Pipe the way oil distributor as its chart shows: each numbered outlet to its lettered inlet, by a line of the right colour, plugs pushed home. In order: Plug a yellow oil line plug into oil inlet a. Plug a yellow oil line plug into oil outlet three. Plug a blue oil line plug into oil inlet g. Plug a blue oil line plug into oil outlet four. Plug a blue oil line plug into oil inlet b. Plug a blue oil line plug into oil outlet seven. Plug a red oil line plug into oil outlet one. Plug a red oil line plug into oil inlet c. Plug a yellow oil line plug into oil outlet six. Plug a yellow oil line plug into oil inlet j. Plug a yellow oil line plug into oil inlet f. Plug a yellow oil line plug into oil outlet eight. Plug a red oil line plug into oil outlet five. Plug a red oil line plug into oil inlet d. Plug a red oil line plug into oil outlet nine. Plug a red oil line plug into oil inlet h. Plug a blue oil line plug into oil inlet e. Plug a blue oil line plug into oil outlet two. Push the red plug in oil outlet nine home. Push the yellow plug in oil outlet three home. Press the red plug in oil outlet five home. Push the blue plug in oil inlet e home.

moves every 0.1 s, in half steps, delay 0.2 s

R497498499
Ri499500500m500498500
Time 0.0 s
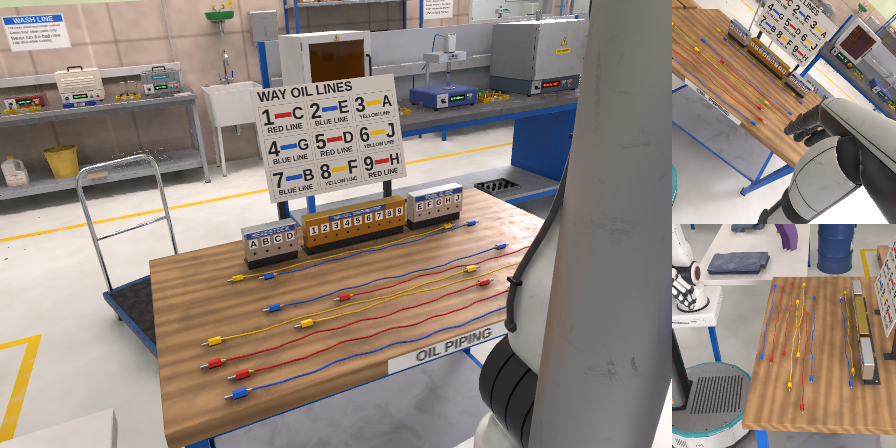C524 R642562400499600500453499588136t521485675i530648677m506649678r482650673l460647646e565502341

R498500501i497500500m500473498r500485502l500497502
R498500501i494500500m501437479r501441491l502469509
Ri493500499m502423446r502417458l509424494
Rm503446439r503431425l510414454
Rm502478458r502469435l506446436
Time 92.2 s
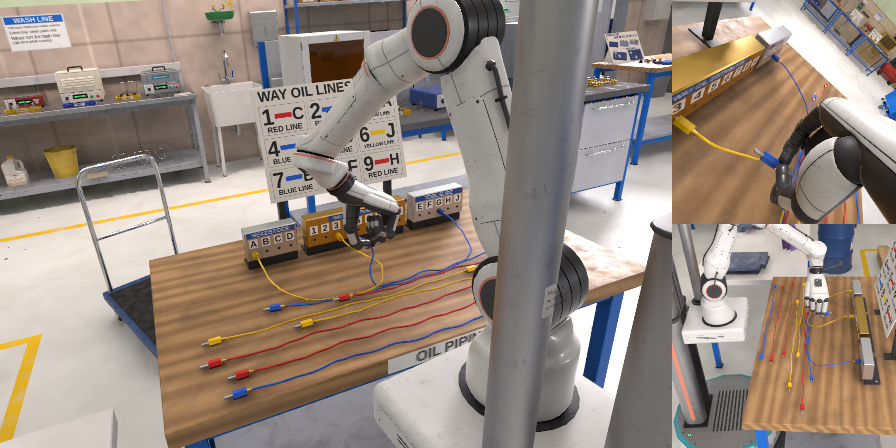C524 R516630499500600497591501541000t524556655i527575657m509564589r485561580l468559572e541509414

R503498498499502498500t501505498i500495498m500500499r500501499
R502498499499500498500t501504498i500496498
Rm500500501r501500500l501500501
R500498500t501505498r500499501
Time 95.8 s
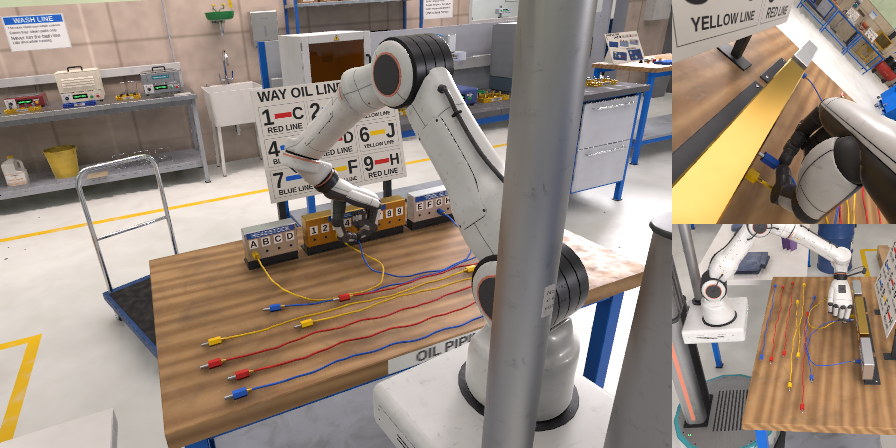C524 R508637522502600496591500542000t524556655i527575657m509564589r485561579l468559572e530522433

Rr500500501
hold
R503498498
hold
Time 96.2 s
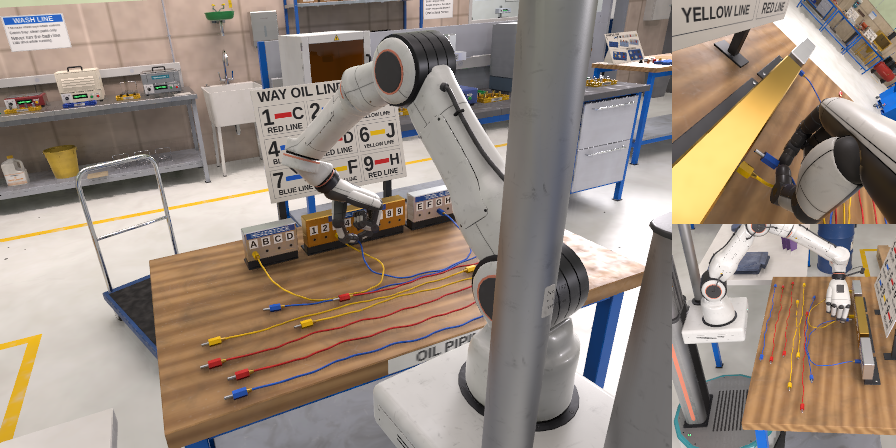C524 R508637521502600495591500542000t524555655i526575657m509564590r486561580l469559573e530522432

R502498499
R499498503
R498498508
R497498514
R495498518
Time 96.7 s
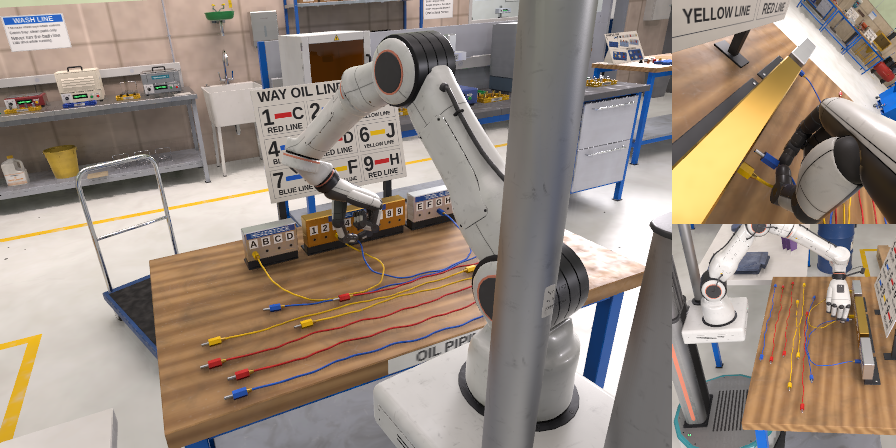C524 R508637522502600495591500542000t524555655i526575657m509564590r486561580l469559573e530522433

R496498517
R497498511
hold
hold
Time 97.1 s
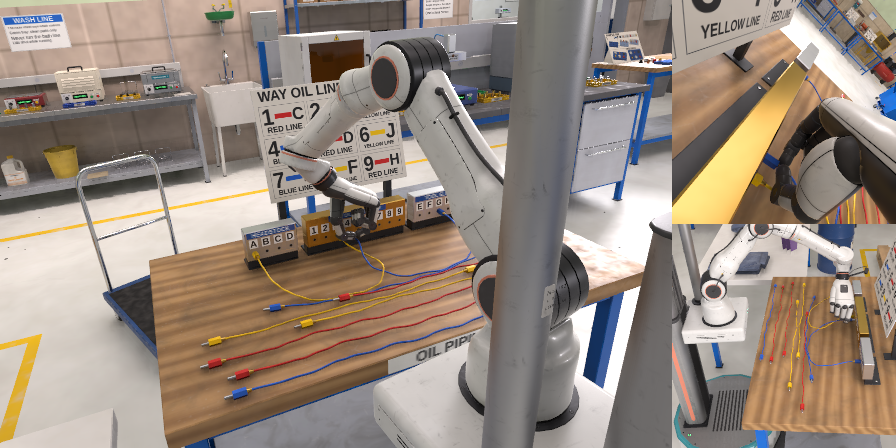C524 R507637526502600495591500542000t524555655i526575657m509564590r486561580l469559573e529524435

hold
R499498503
R497500507
R496500509
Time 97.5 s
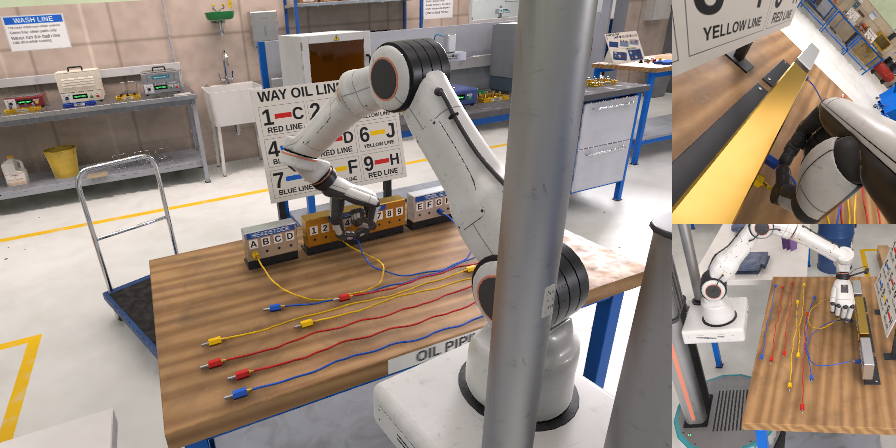C524 R506637526502600495591500542000t524555655i526575657m509564590r486561580l469559573e529525435

R496498512t501507497i501495497
R497498514i501494497r500500499
R495498515500500500500t502508496i501493496
R496498512t503509495i502492495m500500499
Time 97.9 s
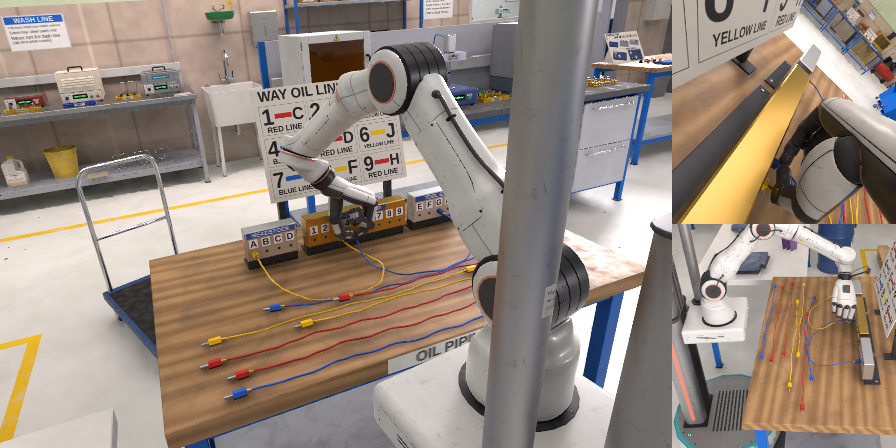C524 R506637528502600495591500541000t523556655i526575657m509564590r486561580l469559573e528526437

R495496510t503510495i502491495l501500499
Ri502490495
R499498506
hold
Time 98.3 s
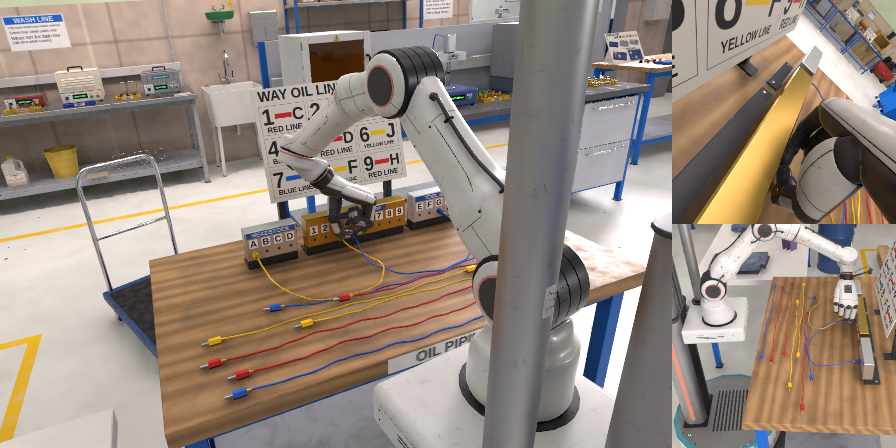C524 R505637529502600495591500541000t523556655i527575657m509564589r486561580l469559572e528527438

hold
Rt502506497i501495497
Rt500500499i500499500
Rt500499500i500501500
Rt500498500i500502500
Rt500497500i500503499
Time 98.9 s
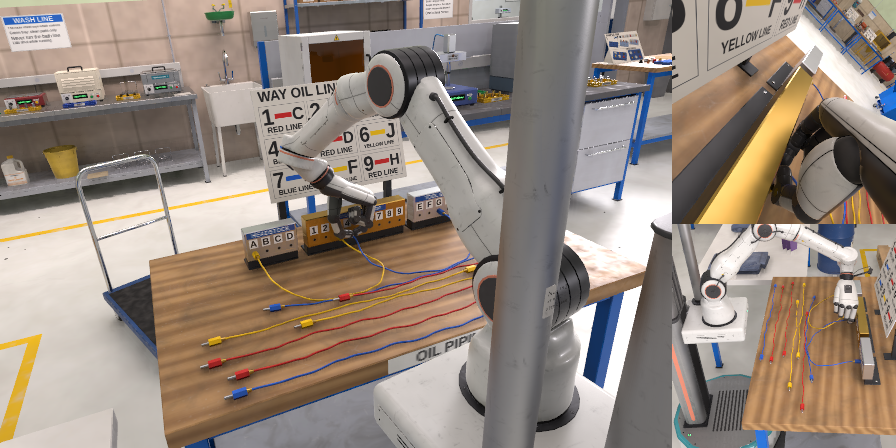C524 R505637529502600495591500541000t523555656i526575658m509564589r486561580l469559572e528527438

Rt500497500i500503500
Rt501494499i499508499m500499506r500499502l501498505
Ri499509499m500498510r500497509l500498505
Rt502495499m500499512r500499507l501498508
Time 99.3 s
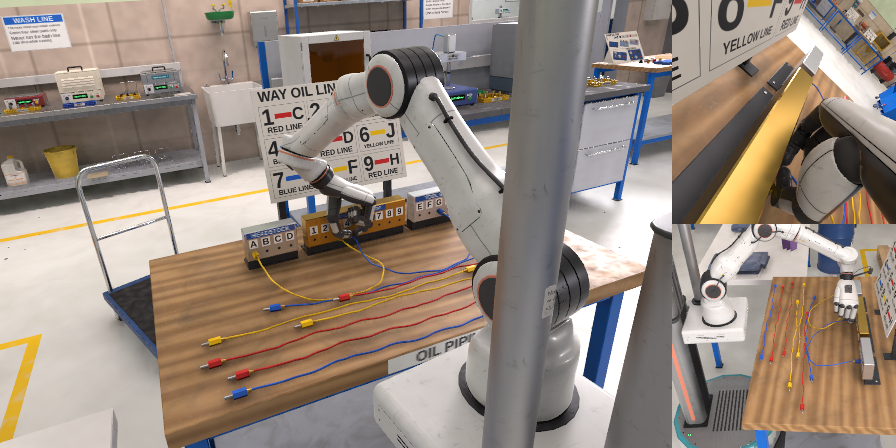C524 R505637529502600495591500541000t523552655i526578657m509564589r486561580l469559572e527527438

Rt502497500i500501500m500497506r500499504l501499506
R502500496i500498501m500499505r500500503l500500504
Rt502498501i500497500m499500503l500500502
R504498491r500500503l500500502
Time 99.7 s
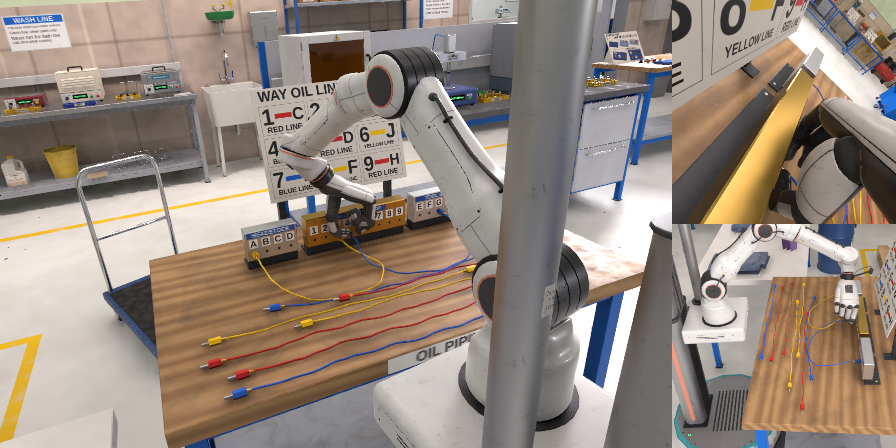C524 R505637530502600495591500541004t524548653i525586657m509560601r486559587l469556581e528527438

R505494482m500501502r500500503
R502484470500496500500t501500502m500501502r500500503l501500502
R497466457500490500500t499502501l501499501
R487462446503480501500t499503500r500499502l501499501
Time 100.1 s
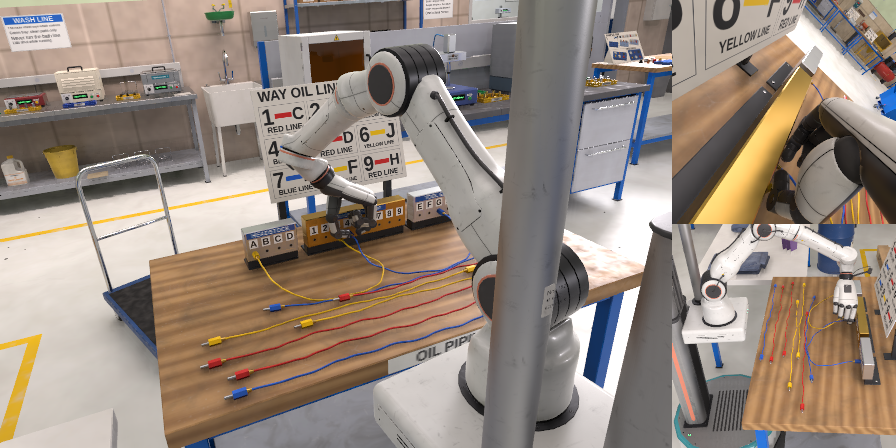C524 R505636527502600495591500542005t525547654i525585657m509561604r486558591l469556583e529524435

R475472442503470501500
R468486442501464502500
R464494442501462502500
R462496444501462502500
